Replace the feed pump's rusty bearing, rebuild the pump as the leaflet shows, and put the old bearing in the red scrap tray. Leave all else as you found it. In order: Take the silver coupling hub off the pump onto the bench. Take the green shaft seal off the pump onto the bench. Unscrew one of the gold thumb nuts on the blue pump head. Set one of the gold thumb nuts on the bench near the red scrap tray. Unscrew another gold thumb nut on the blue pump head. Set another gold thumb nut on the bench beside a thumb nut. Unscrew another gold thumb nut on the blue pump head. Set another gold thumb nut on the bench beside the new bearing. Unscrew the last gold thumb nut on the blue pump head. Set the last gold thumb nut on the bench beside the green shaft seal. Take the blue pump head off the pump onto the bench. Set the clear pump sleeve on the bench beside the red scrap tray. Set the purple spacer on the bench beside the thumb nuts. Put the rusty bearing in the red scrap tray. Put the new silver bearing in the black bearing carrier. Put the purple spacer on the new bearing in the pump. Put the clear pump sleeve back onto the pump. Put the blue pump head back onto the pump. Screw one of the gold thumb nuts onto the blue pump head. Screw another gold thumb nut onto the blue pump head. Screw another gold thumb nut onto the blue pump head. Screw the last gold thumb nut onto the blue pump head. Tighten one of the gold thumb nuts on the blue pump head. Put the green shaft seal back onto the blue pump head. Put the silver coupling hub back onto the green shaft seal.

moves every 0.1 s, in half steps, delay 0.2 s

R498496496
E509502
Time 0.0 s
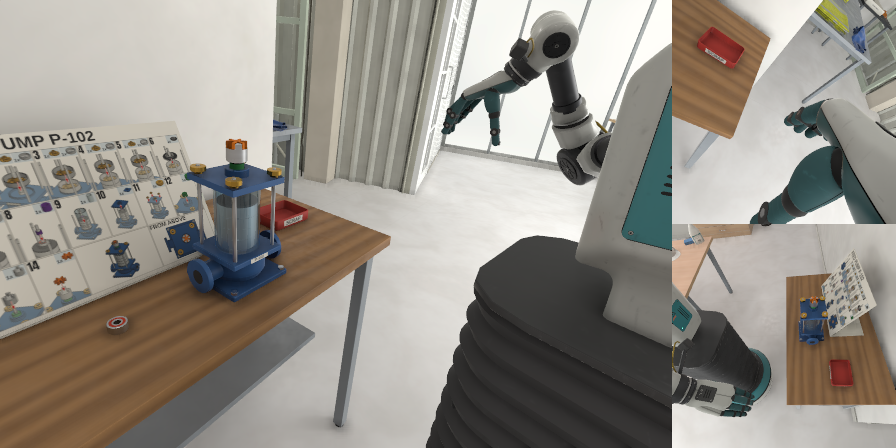C525 R578534455500600500429500571096t515488623i521606624m504606625r487607622l472604602e648540455

E531506
R500496497 E562513
E596520
E624526
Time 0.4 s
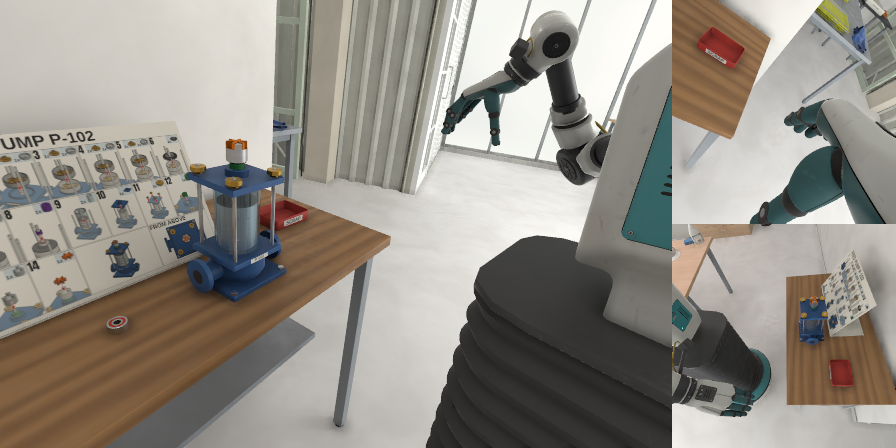C525 R578534454500600500429500571096t515488623i521606624m504606625r487607622l472604602e648540455

E642530
E648531
E641530
E623526
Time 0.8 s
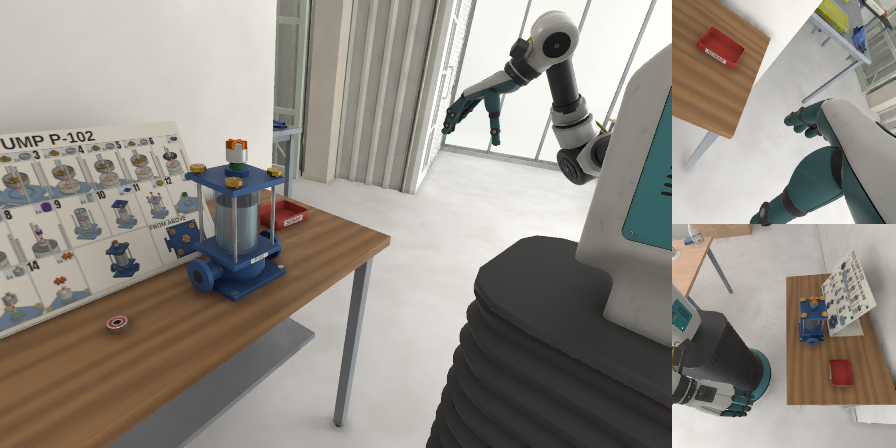C525 R578534455500600500429500571096t515488623i521606624m504606625r487607622l472604602e648540455

E594520
E558512
hold
hold
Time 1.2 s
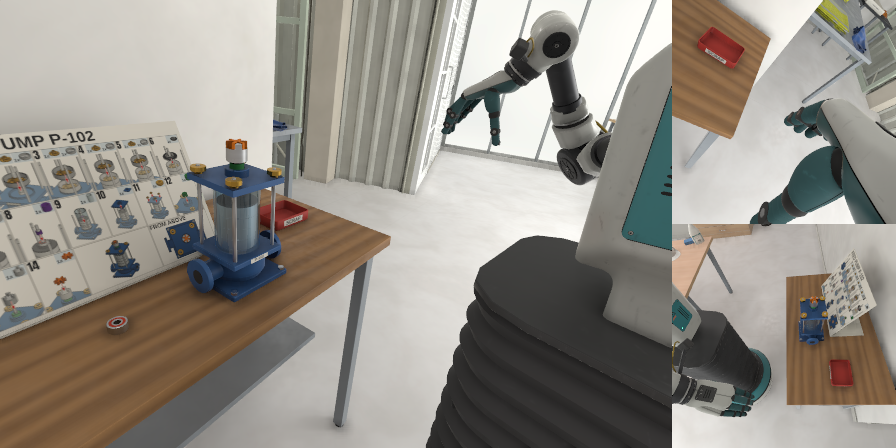C525 R578534455500600500429500571096t515488623i521606624m504606625r487607622l472604602e648540455

hold
hold
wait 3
R499490496e509490498
R499476496e509480496
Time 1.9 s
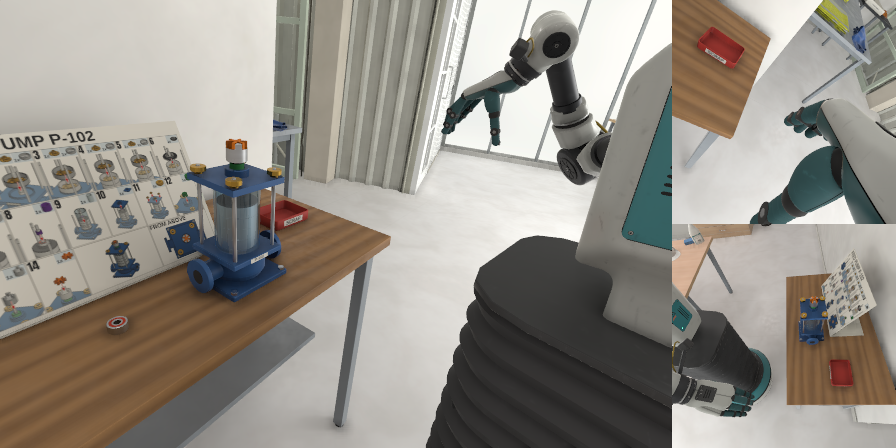C525 R578534455500600500429500571096t515488623i521606624m504606625r487607622l472604602e648540455

R499462496502500500500e509464494
R501450496e510454492
R501442496e506450493
R499438496e505448495
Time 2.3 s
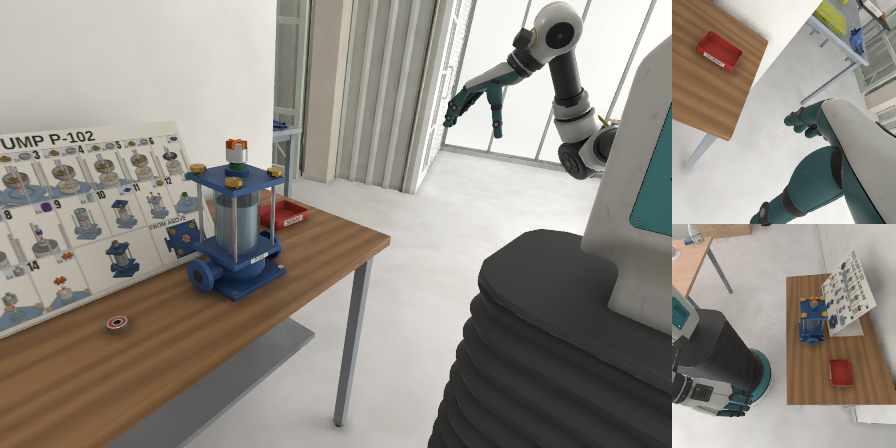C525 R578529454499600501429499571096t515488623i521606624m504606625r487607622l472604602e648537455

R498442498e508448493
R498448498500500500500e510450492
R498450498e510452492
R497450497e509452494
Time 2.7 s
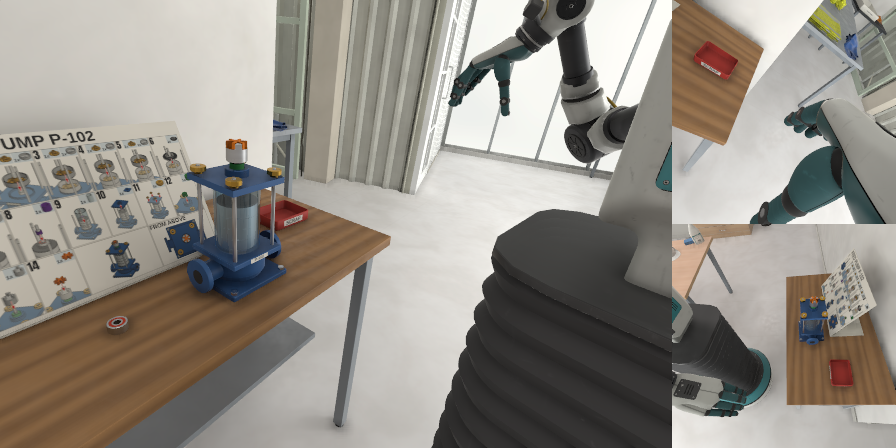C525 R578517454499600501429499570096t515488623i521606624m504606625r487607622l472604602e647527454

R497450497e509452494
R497452497e509452494
R498450498e511450494
R498450498e511450496
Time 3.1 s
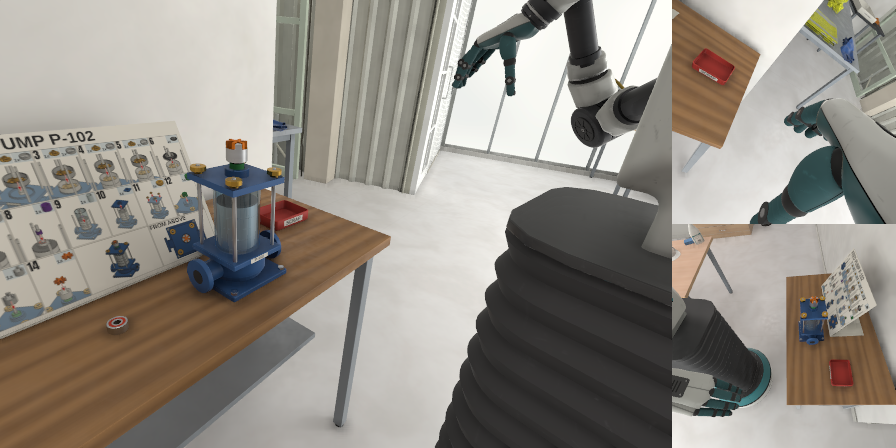C525 R578507455499600501429499570096t515488623i521606624m504606625r487607622l472604602e647518452

R498456498e511454494
R497468497e518460492
R498482498e518472492
R498492498
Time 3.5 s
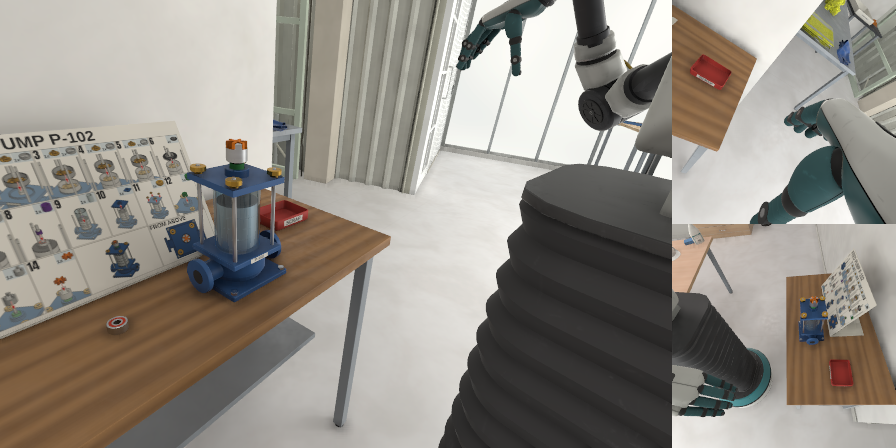C525 R578498455499600501429499570096t515488623i521606624m504606625r487607622l472604602e647508452

hold
hold
hold
hold
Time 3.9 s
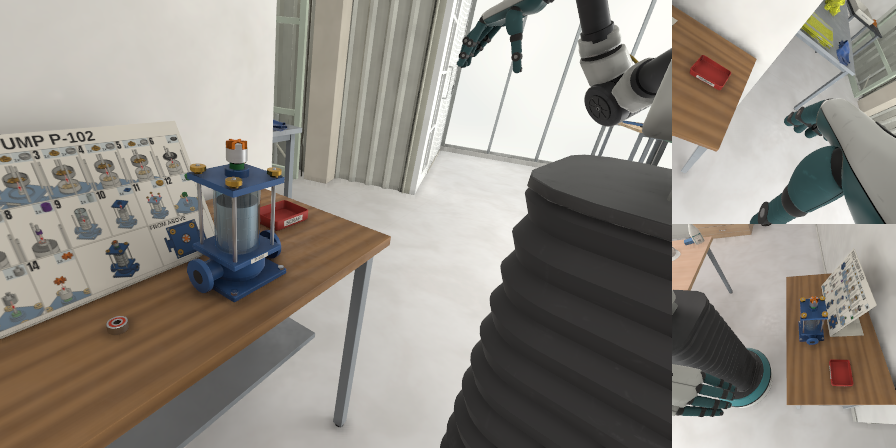C525 R578498455499600501429499570096t515488623i521606624m504606625r487607622l472604602e649506450

E498500
E485500
E461498
E431496
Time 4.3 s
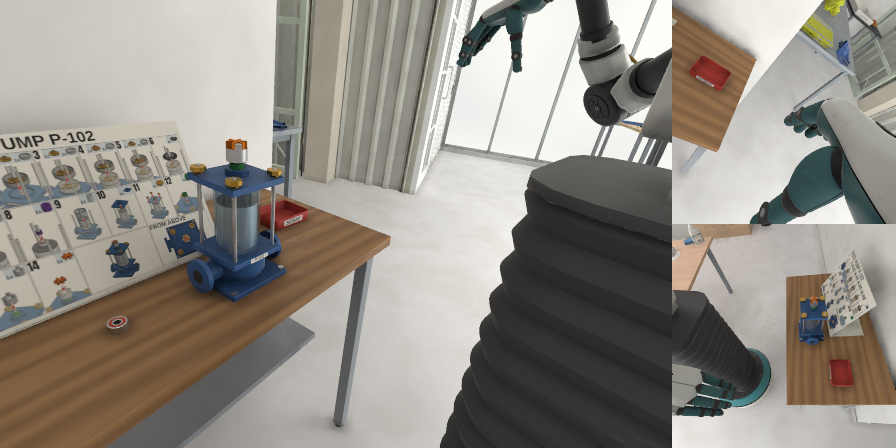C525 R578497455499600501429499570096t515488623i521606624m504606625r487607622l472604602e648506451

E401495
E374493
E353492
E341492
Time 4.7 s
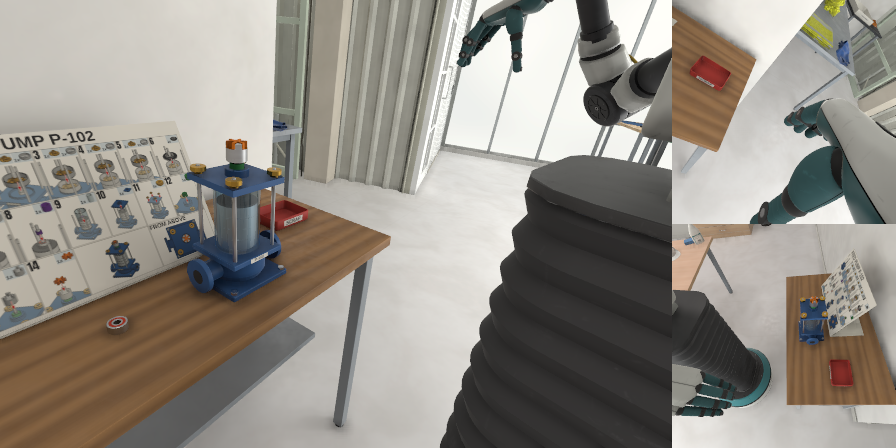C525 R578497455499600501429499570096t515488623i521606624m504606625r487607622l472604602e648506451

E335491
E337491
E347492
E365493
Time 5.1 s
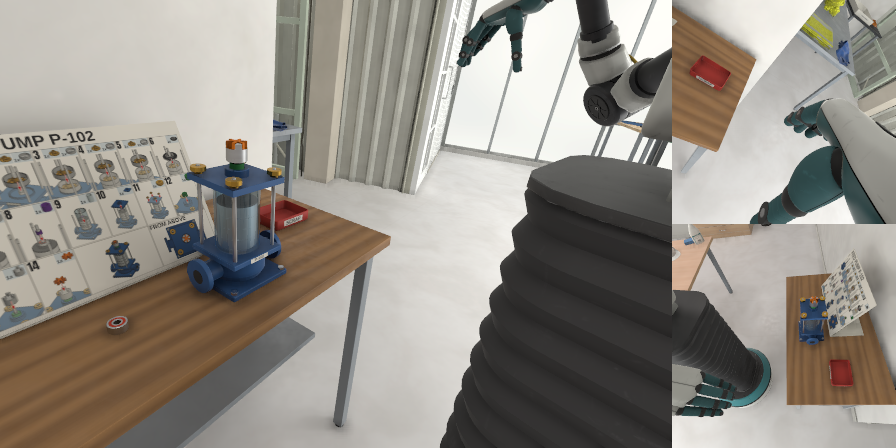C525 R578497455499600501429499570096t515488623i521606624m504606625r487607622l472604602e648506451

E390494
E420496
E453498
hold
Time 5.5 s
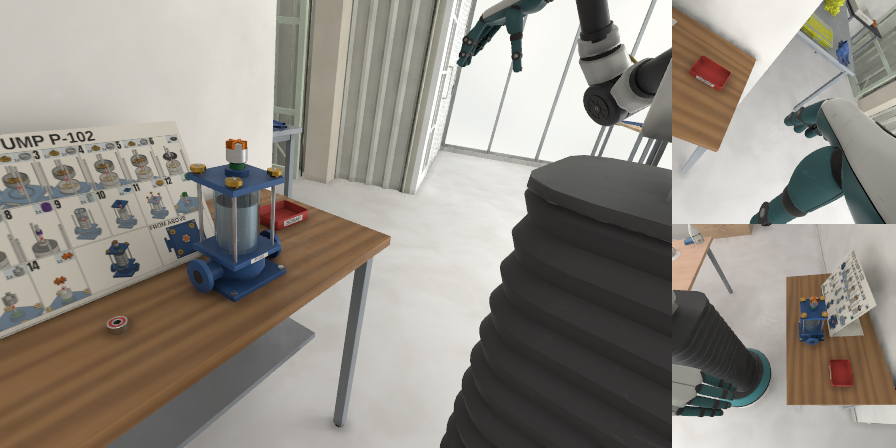C525 R578497455499600501429499570096t515488623i521606624m504606625r487607622l472604602e648506451

hold
hold
hold
hold
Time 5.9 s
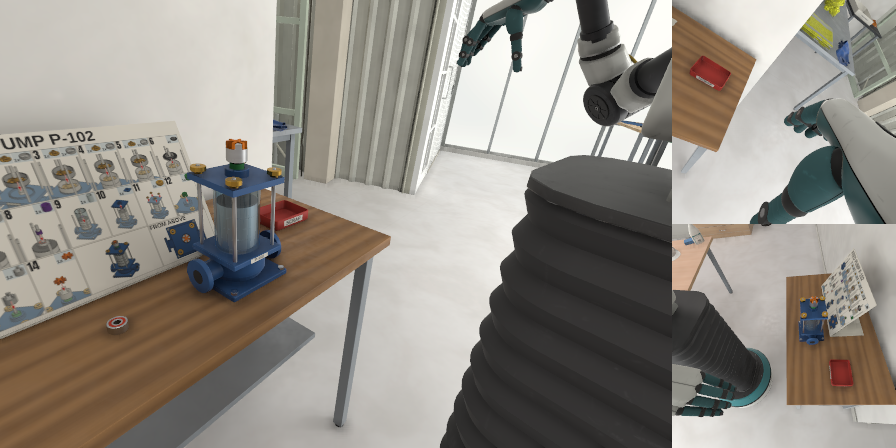C525 R578497455499600501429499570096t515488623i521606624m504606625r487607622l472604602e648506451

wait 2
Rr500499500
Ri501500500m501500500r500480501l501492504
Ri502500500m502500500r501448487l503463506
Ri502500500r502438457l507439486
Rr502461448l506449460
Rr502488463l504476457
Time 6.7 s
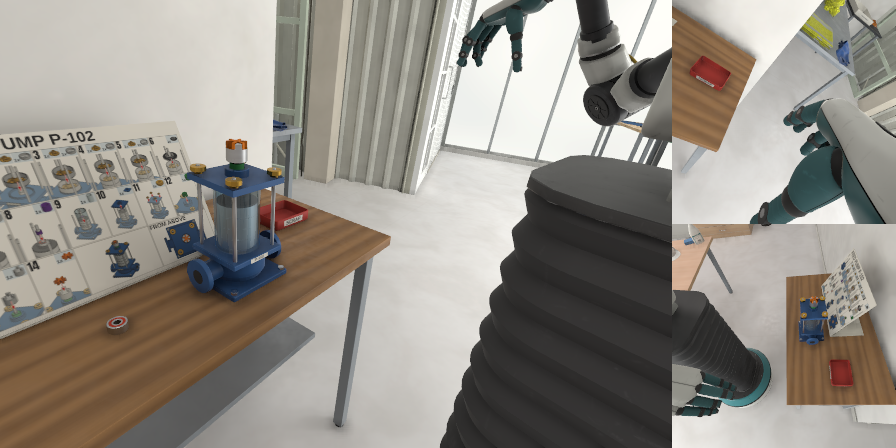C525 R578497455499600501429499570096t515488623i523605624m505606625r488565615l474577609e648506451

Rr501499488l500497473
Rr500500498l500500490
Rr500500498l500500496
R496496496498500500500r500501497
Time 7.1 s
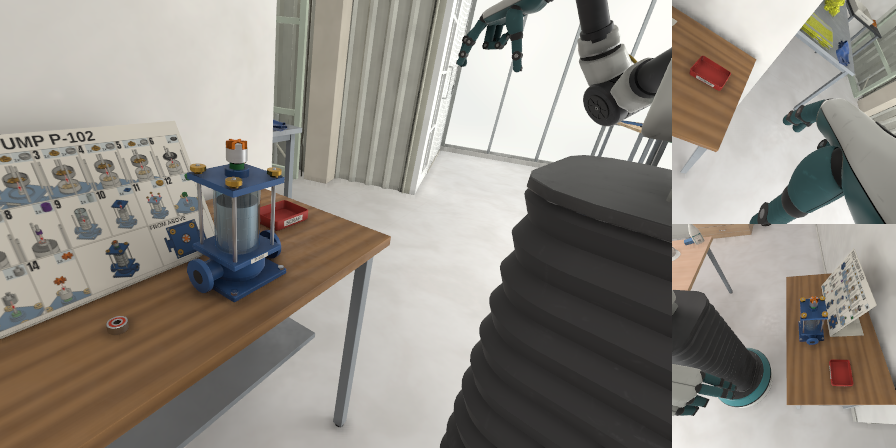C525 R578497455499600501429499570096t515488623i523606624m506606625r490540569l479539563e648506451

R495498495498500502500r500500498
R489498493495500505500r500500499
R485500490493502509500
R482498486488502513500
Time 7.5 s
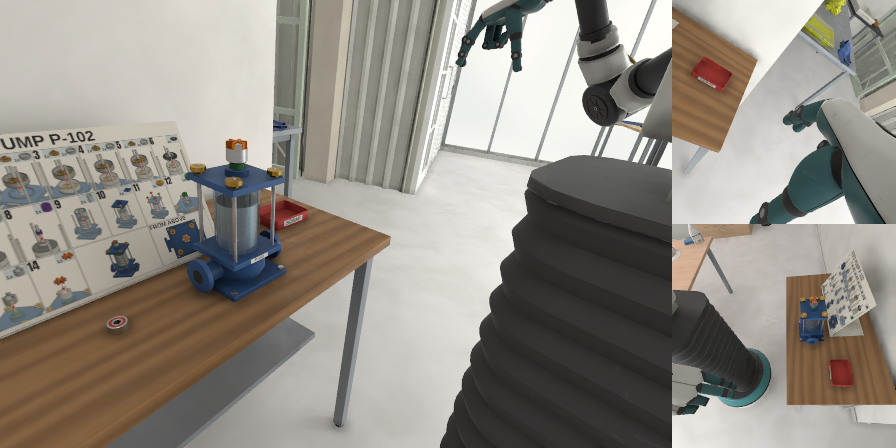C525 R578497454498600499429499570096t515488623i523606624m506606625r490540567l478539560e648506451

R478498483486502514500
R472498481484502518500
R467498476479502522500
R465496474475504523500
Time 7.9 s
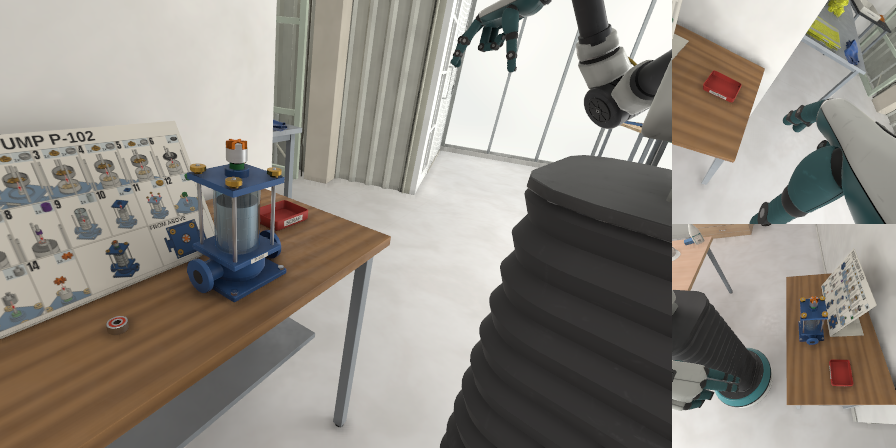C525 R574498452491599493430499571096t515488623i523606624m506606625r490540567l478539560e649507450

R463492471471504527500
R461490469464506528500
R462484467460508532500
R460480465454510533500
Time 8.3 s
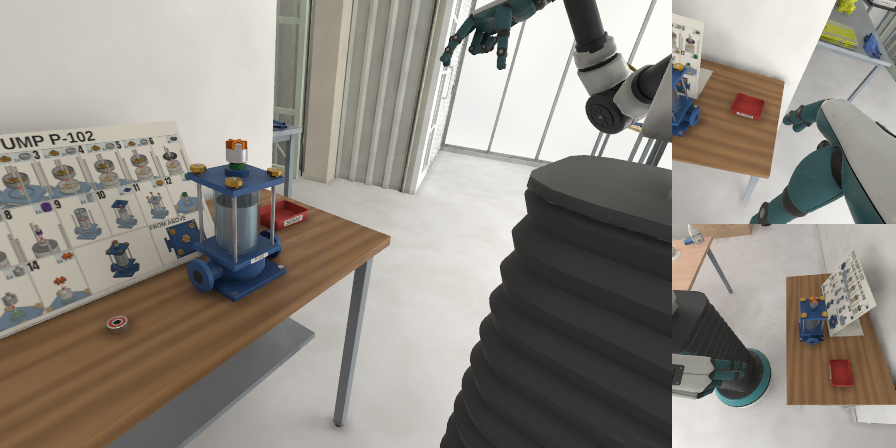C525 R566497446472592474432500573096t515488623i523606624m506606625r490540567l478539560e650509449

R462474467450510532500
R461466469442512533500
R465460474435514535500
R468454480431516536500
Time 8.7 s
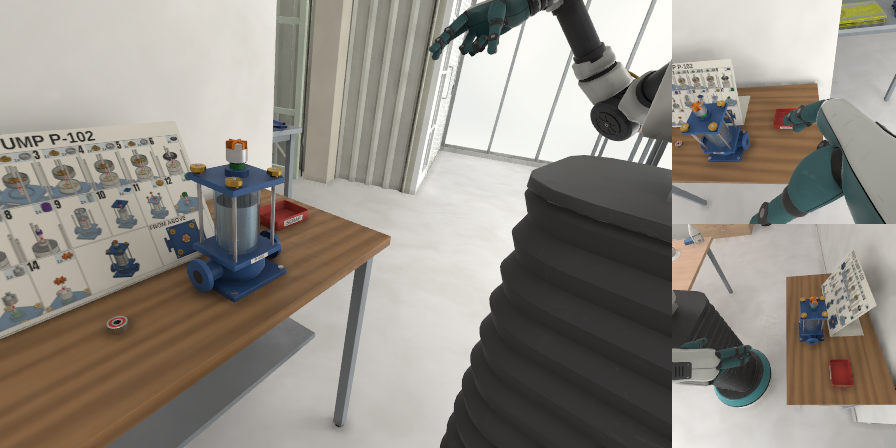C525 R558492439451571449436510576096t515488623i523606624m506606625r490540567l478539560e652512446

R473448491425516535500
R476442501419518535500
R480440514411520534500
R488442531407520533500
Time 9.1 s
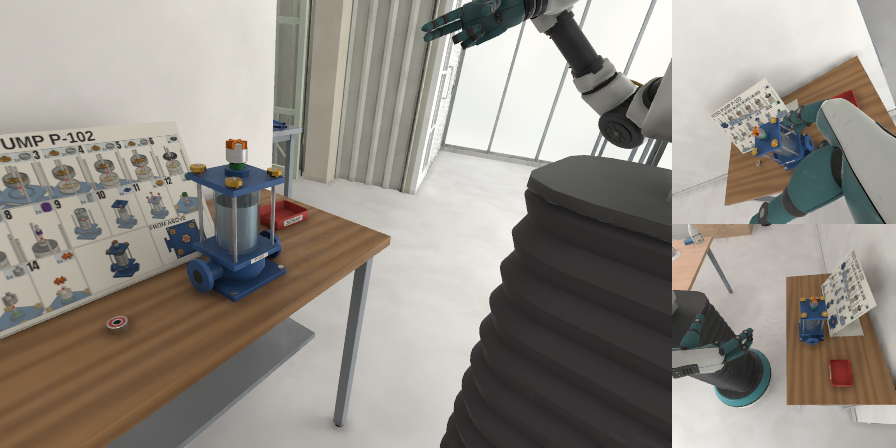C525 R551481435432526431439533572096t515488623i523606624m506606625r490540567l478539560e656515443

R496444548403520533500
R502450567398522532500
R510460584396522532500
R518472601391522534500
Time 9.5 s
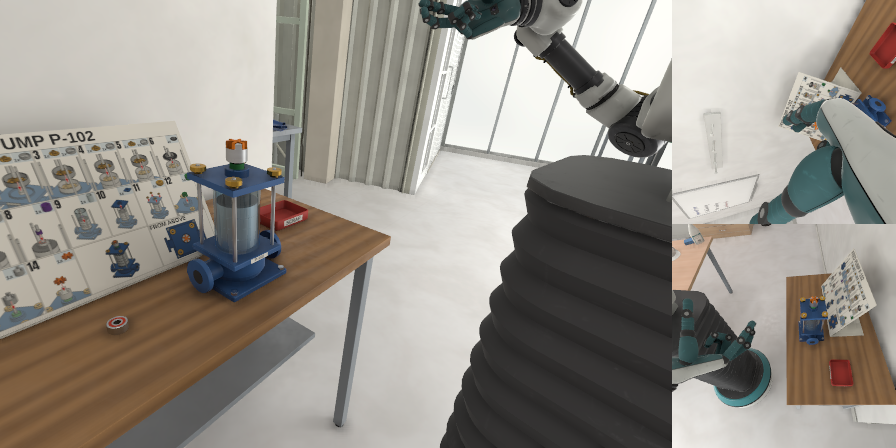C525 R549468444424466444437560550096t515488623i523606624m506606625r490540567l478539560e660518439

R529488612391522535500
R538502619389524539500
R546512622388522545500
R553518617389520551500
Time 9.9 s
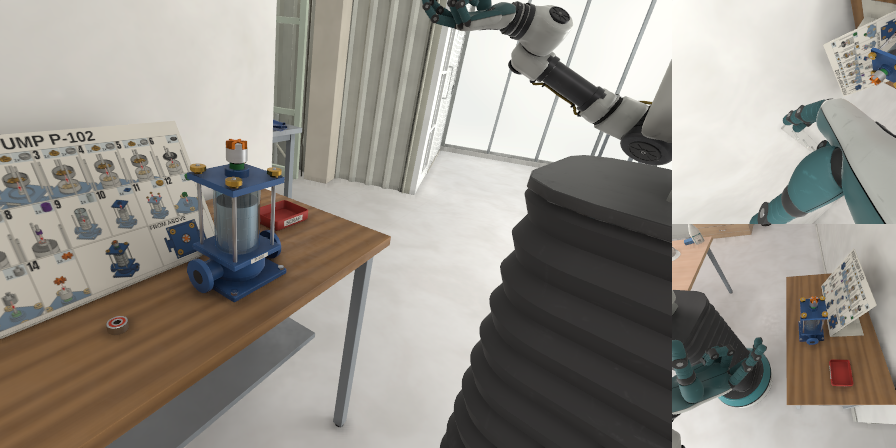C525 R555462467433426500426567509096t515488623i523606624m506606625r490540567l478539560e664521435

R556524609388516559500
R555526597388514565500
R550530584389510571500
R543534576397510572500
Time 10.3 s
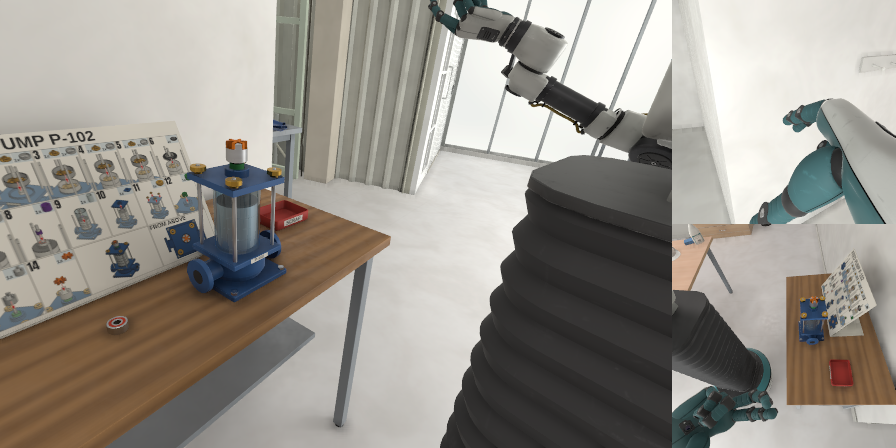C525 R567467494464434566407529479096t515488623i523606624m506606625r490540567l478539560e666525430

R532542568401510569500
R521546561410512562500
R514550554415514554500
R507548545422514549500
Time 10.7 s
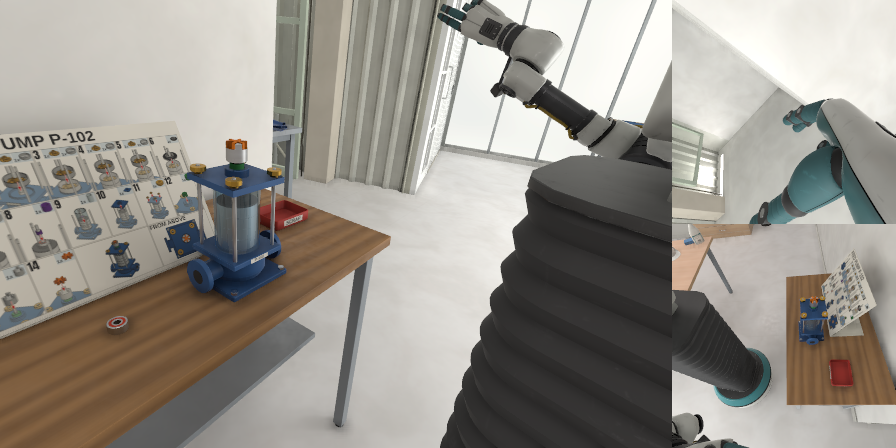C525 R578477511490486599406468486096t515488623i523606624m506606625r490540567l478539560e660530427

R498546534427512542500
R489546523431510536500
R482546512434506532500
R474546499436504529500
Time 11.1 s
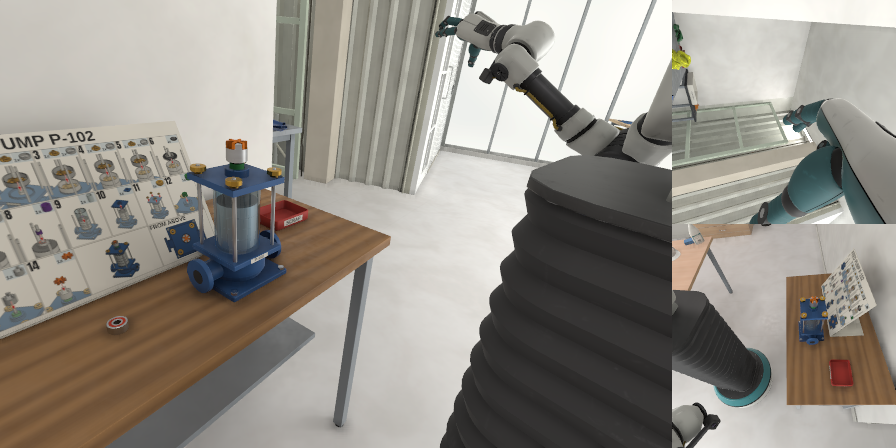C525 R579491520495537593422441520096t515488623i523606624m506606625r490540567l478539560e649533429

R471542489439502523500
R468538480442502517500
R473536477444500514500
R479536473449500508500
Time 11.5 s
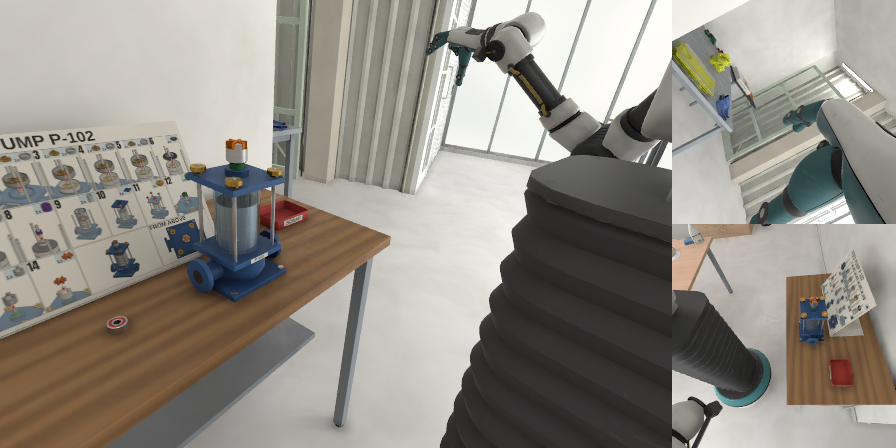C525 R574502519487572568434443548096t515488623i523606624m506606625r490540567l478539560e640533432

R491538473453502503500
R501540474456504499500
R513540477460506495500
R520538480465506492500
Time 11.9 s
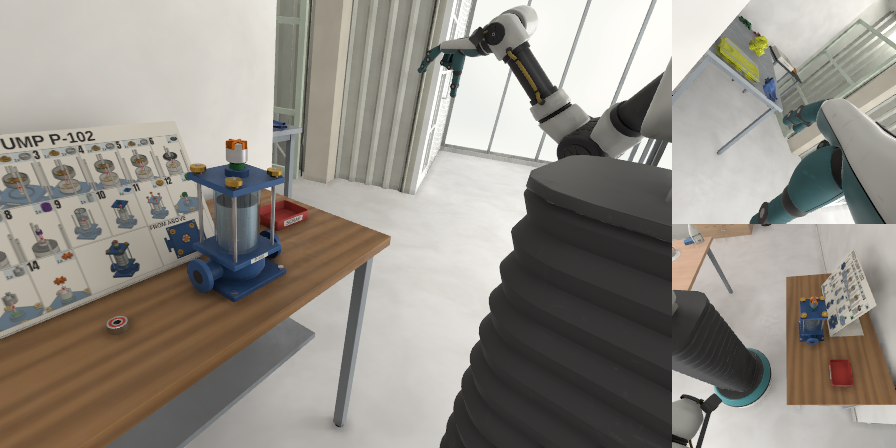C525 R570511514484591539437460567096t515488623i523606624m506606625r490540567l478539560e634530435

R526536481469508490500
R530534483471508489500
R532530486475508489500
R530524487481508490500
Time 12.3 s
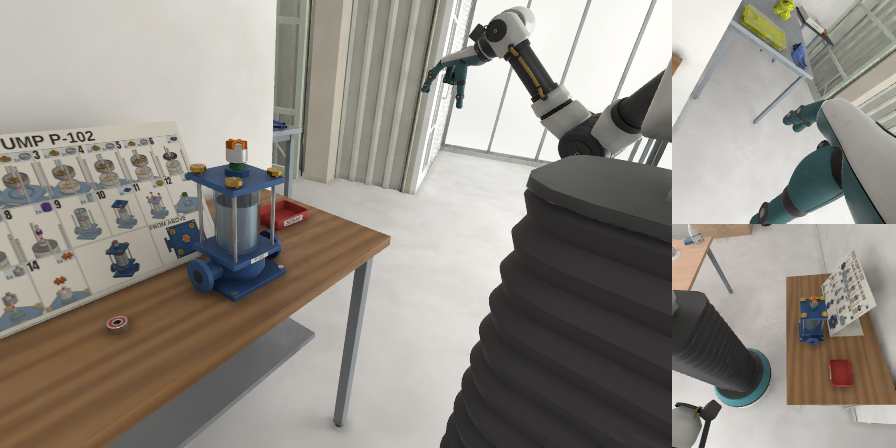C525 R575520509491598516439481577096t515488623i523606624m506606625r490540567l478539560e635528437

R525520489485506490500
R519514490487506492500
R515508494491504495500
R509502495
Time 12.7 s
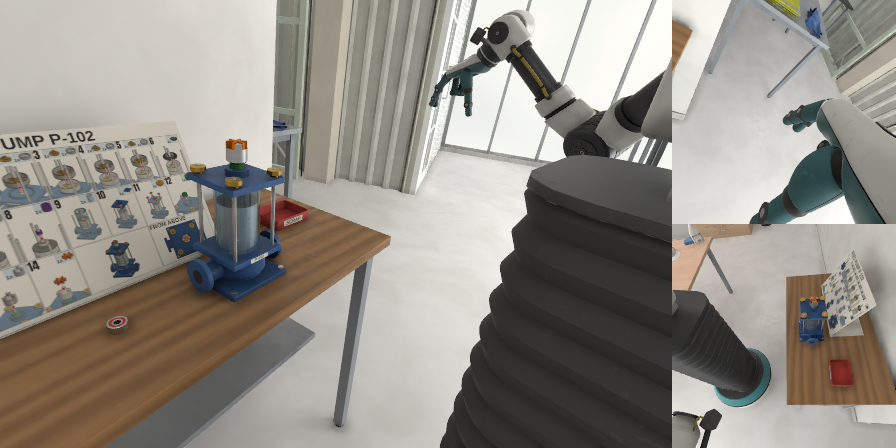C525 R580525507497600505442495581096t515488623i523606624m506606625r490540567l478539560e638527438

R502498496498500498500
hold
hold
hold
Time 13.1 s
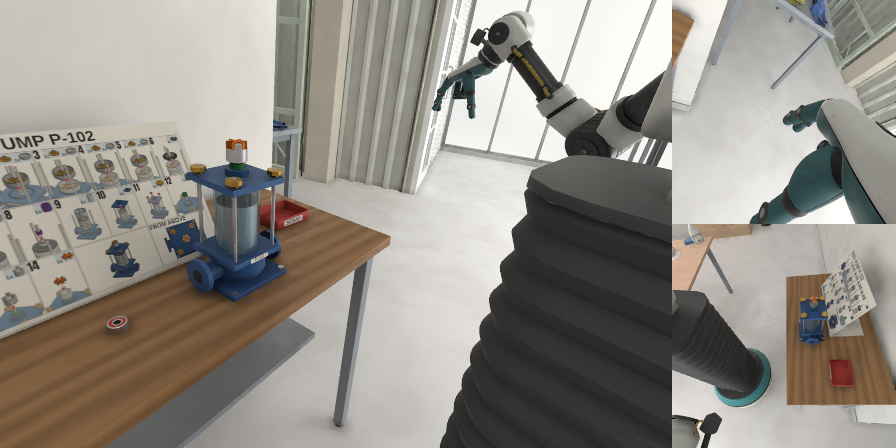C525 R583527506500600500443500582096t515488623i523606624m506606625r490540567l478539560e639527438

hold
hold
R501494494
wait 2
R498496496
hold
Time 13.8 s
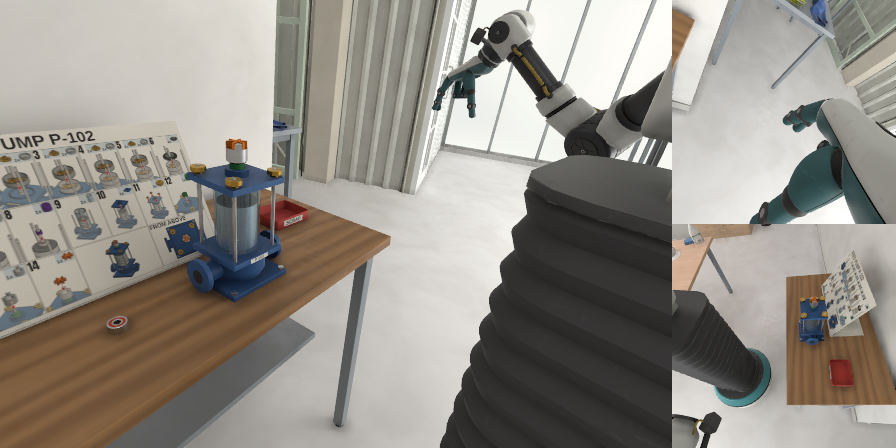C525 R583527506500600500443500582096t515488623i523606624m506606625r490540567l478539560e638527438

hold
B500501502
B501508509
B502518522
B502530536
B502541549
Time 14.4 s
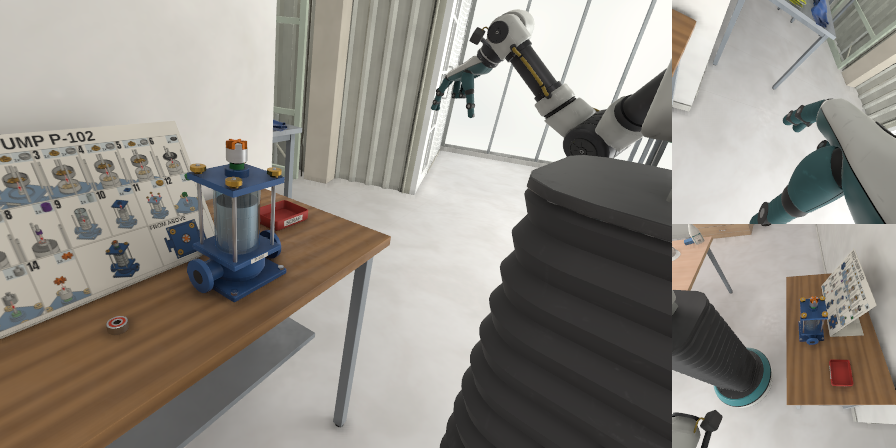C525 R581527505500600500442500582096t515488623i523606624m506606625r490540567l478539560e636527438

B503550560
B503556568
B502560573
B502562575
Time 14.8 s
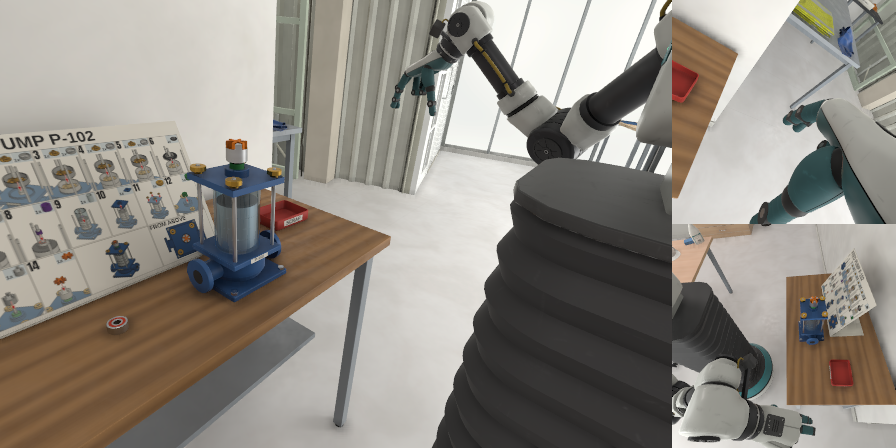C525 R546526489500600500432500573096t515488623i523606624m506606625r490540567l478539560e610527430

B502561574
B502559572
R503496499 B502554566
B502547557
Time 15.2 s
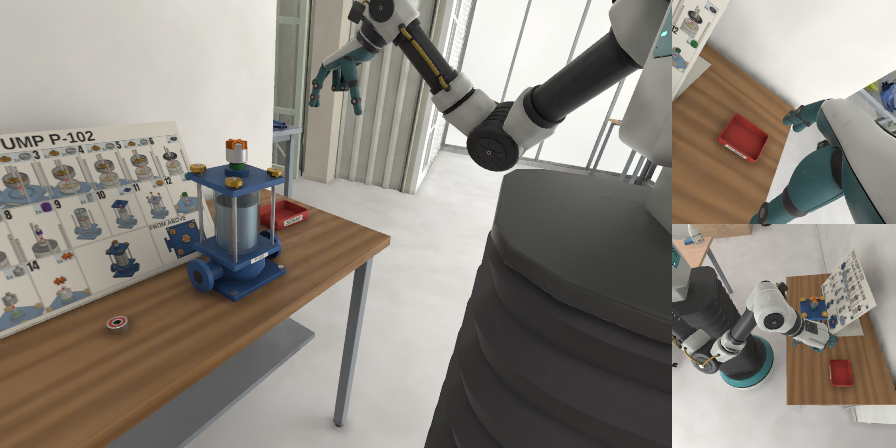C525 R497527455500600500418500557096t515488623i523606624m506606625r490540567l478539560e574527412

B502538546
B502527533
B502515518
hold
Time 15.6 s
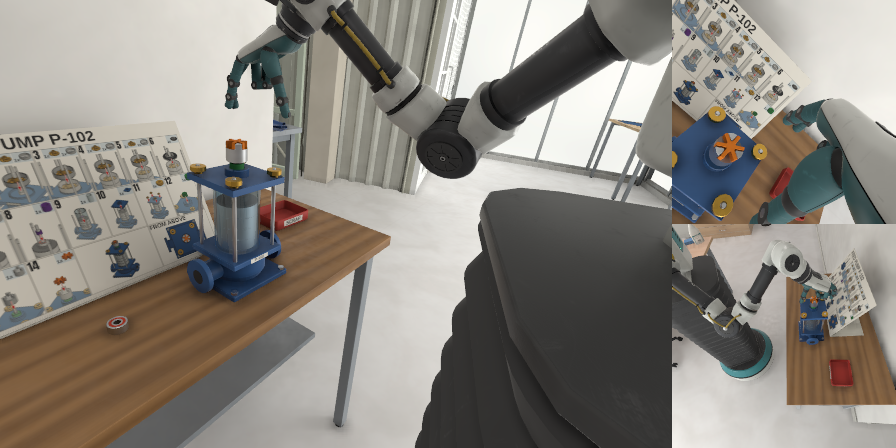C525 R465526421500600500409500542096t515488623i523606624m506606625r490540567l478539560e548526393

hold
hold
hold
hold
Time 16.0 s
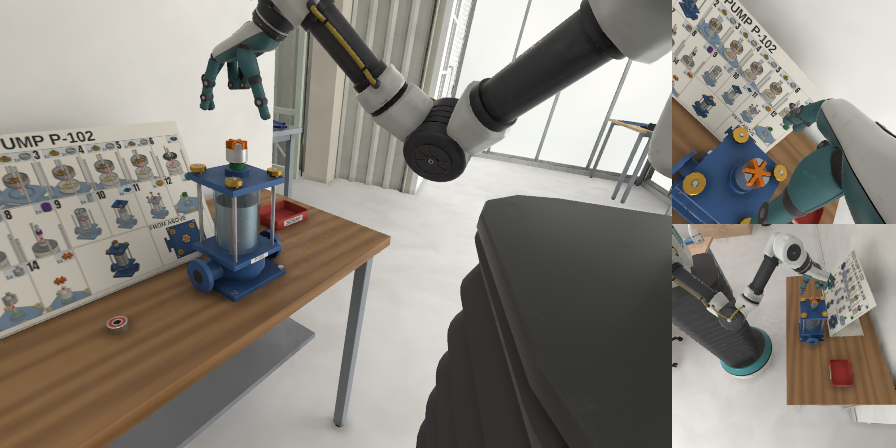C525 R460527415500600500408500539096t515488623i523606624m506606625r490540567l478539560e544526388

hold
hold
hold
hold
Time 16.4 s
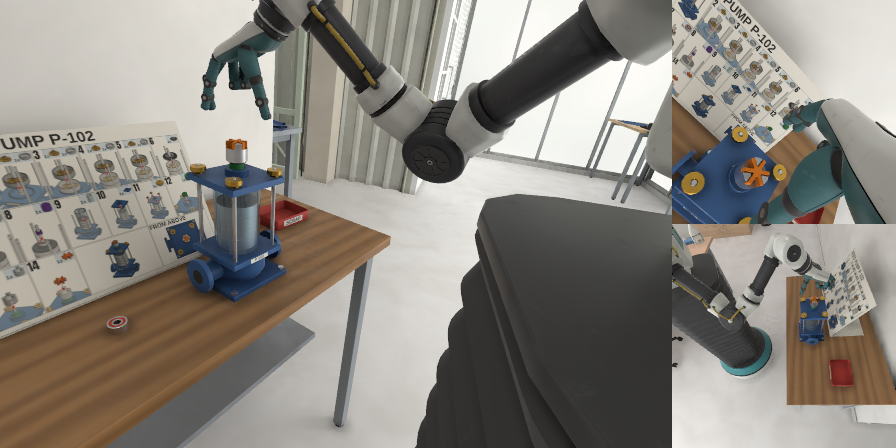C525 R460526414500600500408500539096t515488623i523606624m506606625r490540567l478539560e543527388

R503506500t500510501i500486501m500489500
R504516498t500512501i500485501m500488500
R504532498500502500500t500514501i500488500m500488500
R504542498500504500500t500512500m500489500
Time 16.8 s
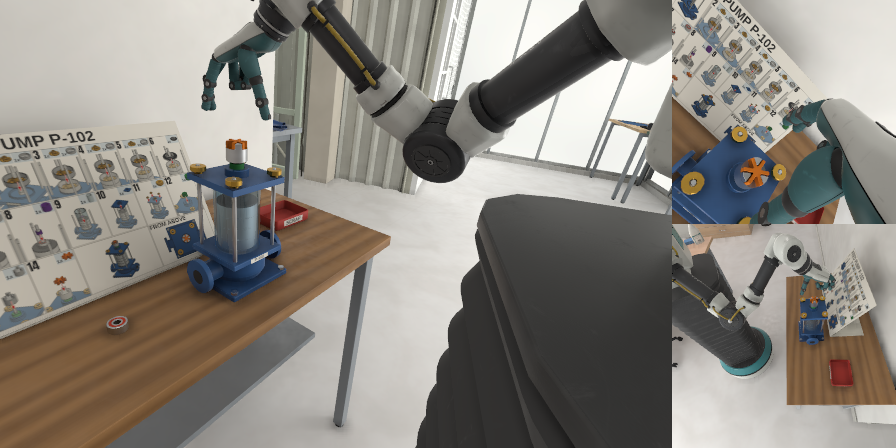C525 R460527415500600500408500539096t515490624i523601625m506603625r490540567l478539560e543527388

R503550497t500505500i501495500m500495500
R503550497t500504500m500495500
R500544497t500511500i500494500m500495499r500500499l500501499
R501536498t500502500i500499500m500498500
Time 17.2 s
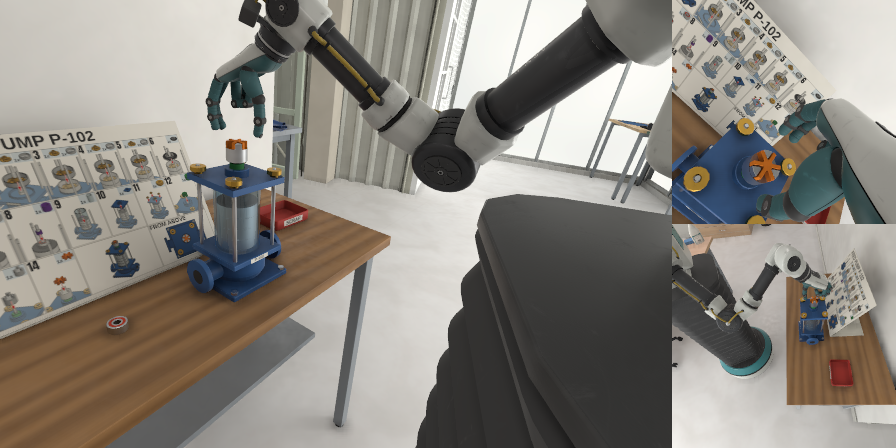C525 R460536415500600500409501540067t515506624i523588625m506588625r490540567l478539560e547530386

R501524498
R503516497
R501506496
hold
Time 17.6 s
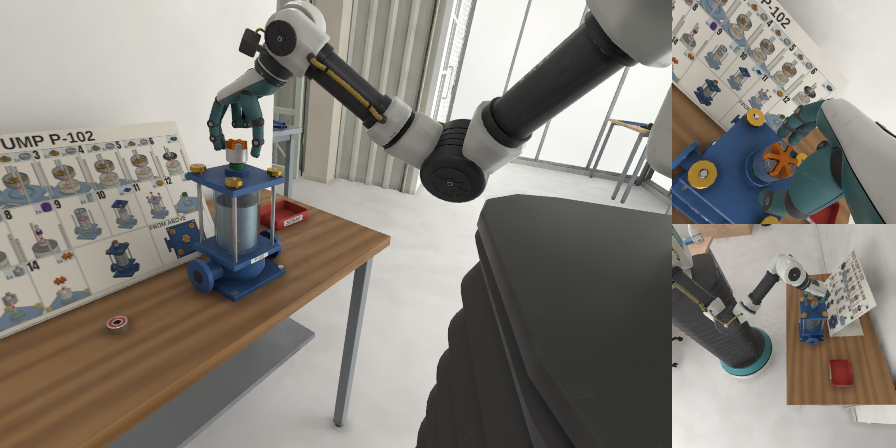C525 R460544415500600500408501540060t515510625i524585625m506585625r490540566l478539559e550533384

hold
hold
R500496497t500511500i500488500m501488500
R498496496502498501500
R498496496502500501500t500511500i500488500m500488500
